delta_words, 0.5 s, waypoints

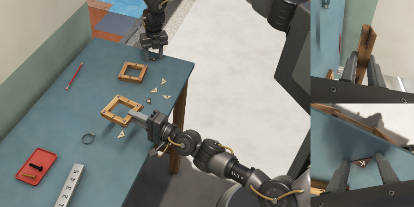R 1 1001 1232, 0 100 0, 97 0 26, 49. L -69 889 785, -85 0 52, 0 -100 0, 19. Camera 1014, 1 73 69, 100 -1 0

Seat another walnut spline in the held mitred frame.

R right 1 down 2 near 1 tipaway 0 close 40 L right 0 close 19
